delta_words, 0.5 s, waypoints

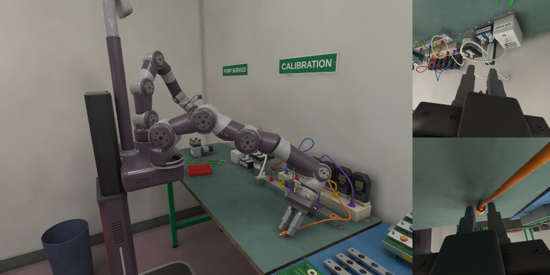R 247 512 698, -57 75 -33, 50 0 -86, 23. L -12 269 1377, 69 69 -21, 30 0 95, 23. Base. Camera 533, -1 25 97, 100 5 0

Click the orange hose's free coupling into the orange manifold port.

R right 0 close 23 L right 0 tipaway 0 B500500500
